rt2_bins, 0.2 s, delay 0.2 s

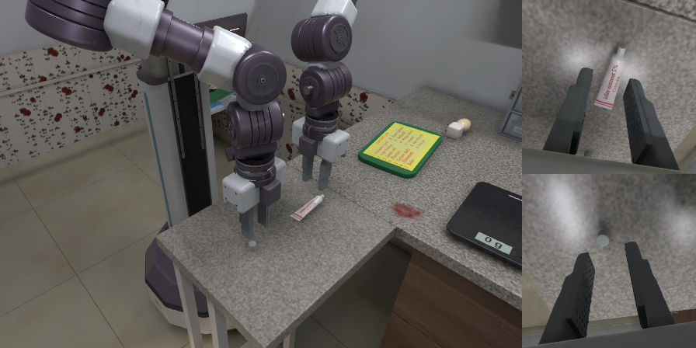R 503 -223 49, 0 0 -100, -7 100 0, 32. L 490 -39 52, 0 0 -100, 100 1 0, 32. Camera 866 -550 536, -59 55 -59, 68 73 0

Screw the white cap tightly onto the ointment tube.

0 127 124 113 128 128 128 176 133 126 112 128 128 130 176
